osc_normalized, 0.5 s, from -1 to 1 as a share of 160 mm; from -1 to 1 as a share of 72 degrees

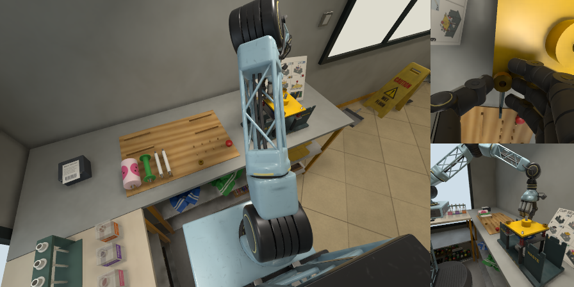R 725 -383 227, -1 0 -100, -99 -14 1, 23, tips 0 -23 176, 30 16 176, 0 23 178, -30 16 176. Base. Head -19 53. Camera 11 179 888, 57 -20 -80, -33 -94 0

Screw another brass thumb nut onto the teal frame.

[0.002, 0.002, 0.001, -0.010, -0.001, -0.605, 0.90, 0.000, 0.000, 0.000, 0.000, 0.000, 0.000, 0.000, 0.000, 0.000, 0.000, 0.000, 0.000, 0.000, 0.000, 0.000, 0.000, 0.000]
